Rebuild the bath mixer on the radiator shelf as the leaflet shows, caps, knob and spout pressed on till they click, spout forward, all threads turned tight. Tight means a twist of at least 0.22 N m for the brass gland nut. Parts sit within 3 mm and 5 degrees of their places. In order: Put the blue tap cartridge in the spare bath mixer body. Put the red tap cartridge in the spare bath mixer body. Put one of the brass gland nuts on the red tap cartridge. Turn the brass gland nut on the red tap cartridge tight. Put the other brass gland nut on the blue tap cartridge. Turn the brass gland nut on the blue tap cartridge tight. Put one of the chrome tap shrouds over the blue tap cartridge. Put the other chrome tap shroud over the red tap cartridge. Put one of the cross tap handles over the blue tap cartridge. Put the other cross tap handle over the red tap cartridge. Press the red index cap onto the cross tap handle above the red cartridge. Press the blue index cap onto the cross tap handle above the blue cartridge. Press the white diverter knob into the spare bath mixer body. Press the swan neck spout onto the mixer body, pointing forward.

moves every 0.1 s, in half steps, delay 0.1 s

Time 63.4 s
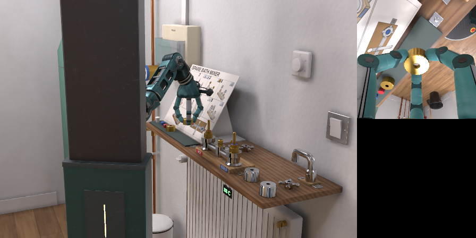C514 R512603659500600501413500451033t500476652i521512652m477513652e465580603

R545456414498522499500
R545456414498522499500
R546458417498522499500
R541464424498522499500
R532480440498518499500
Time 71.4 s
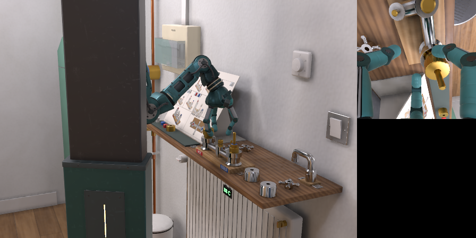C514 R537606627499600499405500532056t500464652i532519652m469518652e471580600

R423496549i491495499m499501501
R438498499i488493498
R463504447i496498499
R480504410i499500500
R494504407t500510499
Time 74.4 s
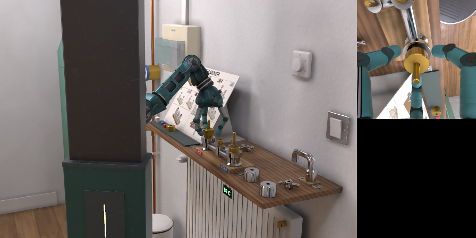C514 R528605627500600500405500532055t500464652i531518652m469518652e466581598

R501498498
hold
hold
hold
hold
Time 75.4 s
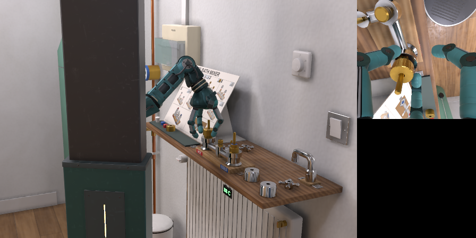C514 R524605620500600500405500532055t500464652i531518652m468518652e460581593

R595500527m508495499
R548502543m513492498
R487500559m506497499
R442498565m501499500
R424498562
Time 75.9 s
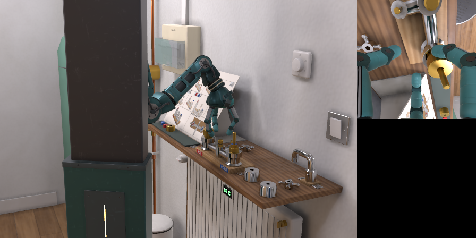C514 R537606628500600499405500532056t500464652i534519653m470518652e471580601

R433498523i488493498
R453502466m499501500
R474502423i498499499
R486502404
R516500433t500509499i501501500
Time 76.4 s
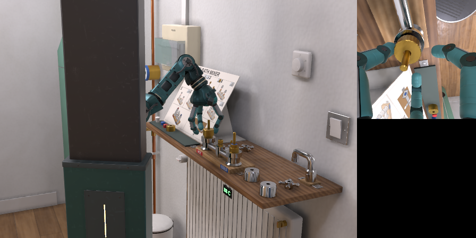C514 R524605629501600500405501531060t500456653i530518652m469518652e463581596

R554498478
R584498516t500501500
R596500534t500499500m510494499
R554504547m515491498
R492502557m507496499
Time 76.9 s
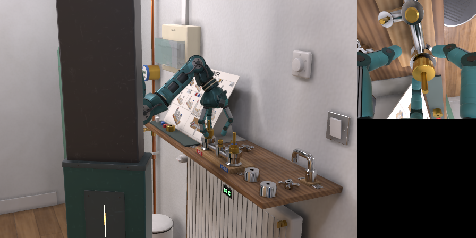C514 R535605623500600500405500531059t500465652i531518652m464521653e470580599

R444496560m501499500
R420496561i497498500m499501500
R428496525i488493499
R450502469i491495499
R476504426i498499499
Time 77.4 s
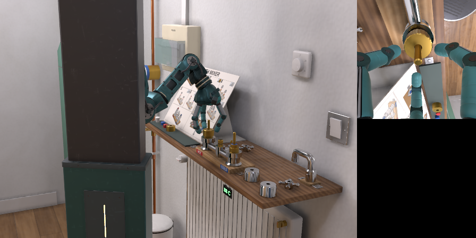C514 R525605634501600500405501531056t500464652i533519653m469518652e467580600

R488504405t500506499
R517500429t500510498i501501500
R553496476t500504499
R582498515t500501500
R596500536m511494498
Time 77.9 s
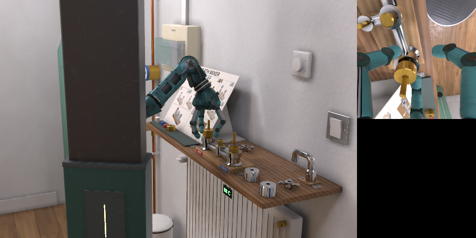C514 R526605619499600501405499530062t500465652i531518652m459524654e463581594

R557504546t500499501m515491498
R497502557m507496499
R444496560m501499500
R418496560m499501501
R416498533i491495499
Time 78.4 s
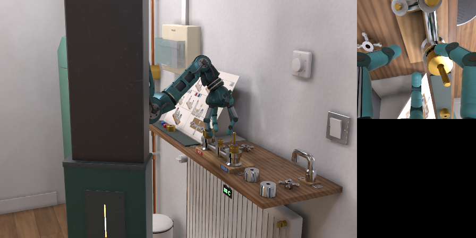C514 R536606628500600498405500531060t500464653i539522654m470517652e471580601

R440500478500500500500i489494498m499501500
R469502432499488502500i497498500
R484504405499476504500
R493502426500470504500t500513497i501501500
R501498475502466501500t500509498
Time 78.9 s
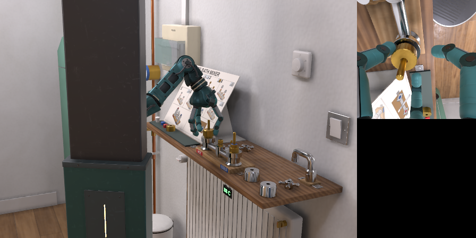C514 R523606625500600499402500522058t500458654i531518653m469518652e459581593

R509498514500466500500t500502500
R518502531498466499500t500498500
R525504529498466499500
R525504518500466500500t500499500
R520500510502466501500
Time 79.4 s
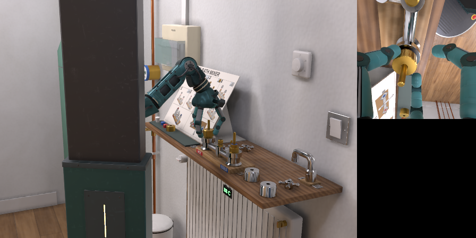C514 R525606624500600499400500492056t500463652i531518652m469518652e460581592

R516498508503468499500
R507498509501478498500
hold
hold
hold
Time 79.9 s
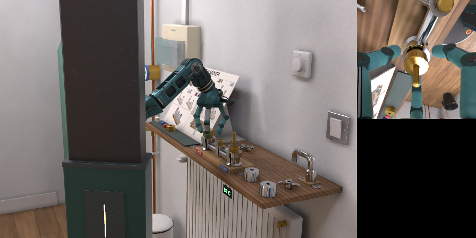C514 R529606626500600500404500470055t500464652i531518652m469518652e462581594

hold
hold
hold
R494500500
R492498499
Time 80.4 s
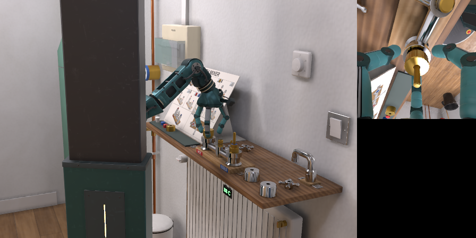C514 R529606626500600500404500471055t500464652i531518652m469518652e462581594

hold
hold
hold
Rt500505500i496498500m504498500
hold
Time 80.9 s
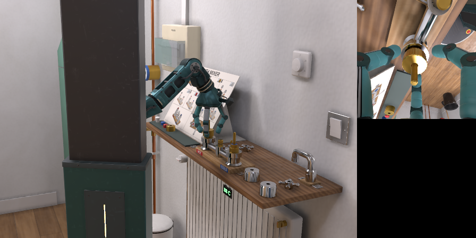C514 R528605626500600500404500471055t500464652i531518652m469518652e461581593

Rt500505500i496498500m504498500
Rt500505500i496498500m504498500
R500500500t500505500i496498500m504498500
Rt500505500i496498500m504498500
Rt500499500i496498500m500500501
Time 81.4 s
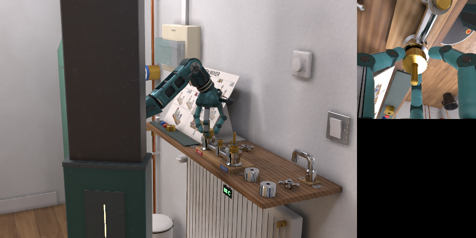C514 R528606626500600500404500471041t500472652i526515652m474515652e461581593

Rt500499500i496498500m499500500
Ri496498501
Ri496498500
Ri495497500
Rt500504499i494497498m506497498
Rt500511496i487492493m514492494
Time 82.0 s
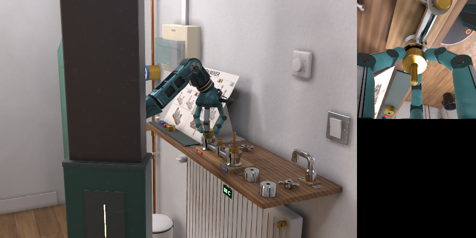C514 R528605626500600500404500471037t500472653i519511653m474515652e461581593

Rt500513495i484491491m517490493
R499500502500506500500t500515494i482489489m519489491
R499500502500514500500t500517493i479488488m521488490
R501498503500522500500t500520491i476486485m524486487
R501498503500526500500t500522490i473485483m527484485
R501498503500524500500t500524488i471483480m530483482
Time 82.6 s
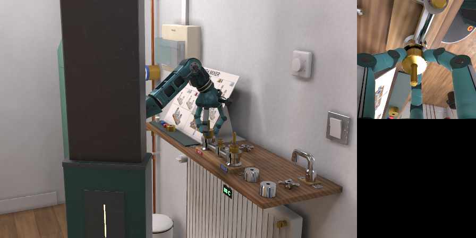C514 R528606626500600500402500478033t500473652i518510652m476514652e462581593

R501498503500518500500t500525487i470482478m532482480
R501498503500512500500
R501498503501510498500t500524488
R501498503501510498500
R501498503500510500500
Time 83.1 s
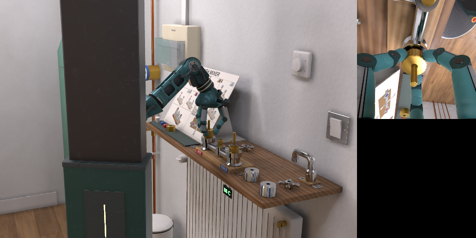C514 R528606626500600500400500491032t500474651i517510652m476514652e462581594

R501498503500510500500
R503498503500512500500
R500500500500498500500
hold
hold
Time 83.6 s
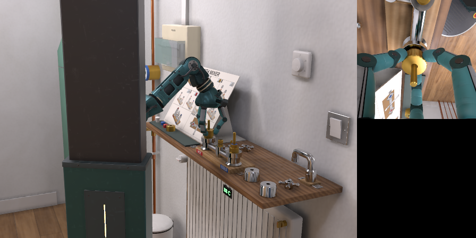C514 R528606626500600500400500496032t500474651i517510651m476514652e462581594

Ri471484480m532482480
hold
Rt500516493i480489488m522487489
Rt500504499i495497498m506497498
R501498503t500499500i501500500m499500500
Rt500499500
Rt500499500i501501500m499501500
R500500500t500498500m498501500
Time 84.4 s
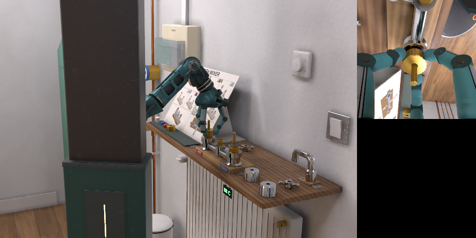C514 R528606626500600500400500494037t500472652i519511652m474515652e462581594

Rt500493500i508505500m494503500
Rt500490500i515509499m492505500
Rt500493500i513507500m495503500
Ri507504500
R500494500
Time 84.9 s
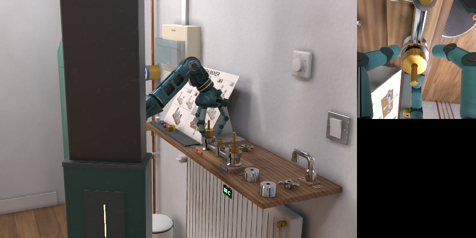C514 R528606626500600500400500494059t500463652i533519652m467519652e462581594

R499480502
R496466509500496500500
R484468530500488500500
R472478555500480500500
R459486581500472500500
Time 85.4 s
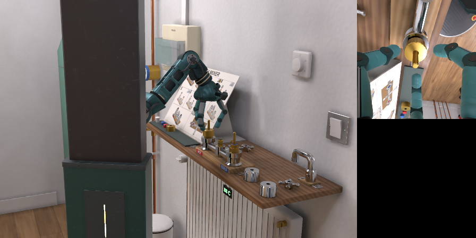C514 R526600630500600500401500489059t500462652i533519652m467519652e465581596

R452492595500468500500
R450500600501466503500
R450504599501468503500
R450508599502470501500
R450512599502472501500
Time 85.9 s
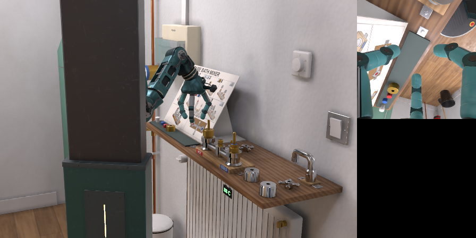C514 R514599654500600499407500462059t500462652i533519652m467519652e466580603

R453514597502474501500
R453516597502476501500
R452520599502478501500
R451522597502478501500
R452522595502480501500
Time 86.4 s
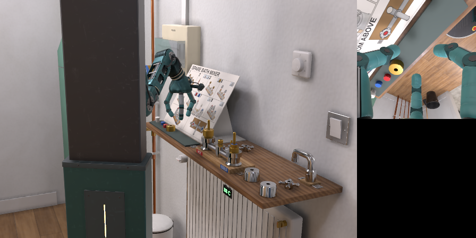C514 R501603680500600499418500443059t500462652i533519652m467519652e466577614

R455520587502484501500
R465516568502488501500
R478512545502492501500
R489506522
hold
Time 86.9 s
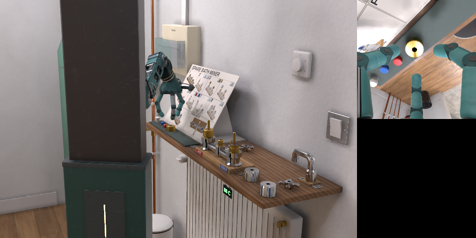C514 R492608697500600499425500434059t500462652i533519652m467519652e465574625

hold
hold
R502500501
Rm501500500
R501514503
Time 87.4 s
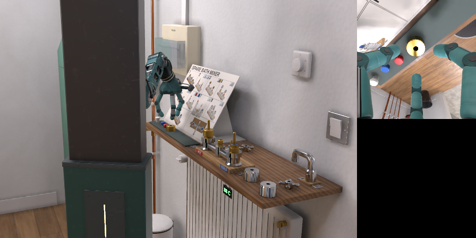C514 R492608698500600500425500434059t500462652i533519652m467519652e465573626

R502532501t500508498i490494497m511494497
R503548499t500502500i498499500m502499500
R502554501t500504500i494496499m506496499
R500550500t500497502i503502502m497501502
R500538500t500502500i497498500m504498500
